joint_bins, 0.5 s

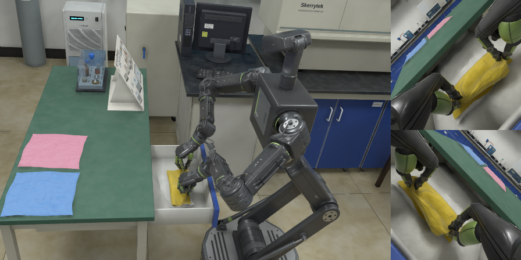R joints 53 43 -94 121 14 -69 79, 386 -99 730, -1 0 -100, 97 24 -1, 0, tips 16 36 125, 25 49 125, 8 52 126, -10 43 56, -22 42 51. L joints 61 35 -104 118 14 -71 89, 389 65 729, 1 -1 -100, -97 23 -1, 0, tips 10 -38 125, 22 -47 125, 6 -52 125, -10 -43 56, -22 -42 51. Torso joints 383. Base. Camera 626 1368 1918, -16 -82 -55, -99 13 9

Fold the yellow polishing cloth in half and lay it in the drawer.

122 126 126 125 120 129 131 0 128 128 128 128 128 128 128 128 128 128 128 128 128 128 128 122 127 127 125 122 131 131 0 128 128 128 128 128 128 128 128 128 128 128 128 128 128 128 128 128 128 128
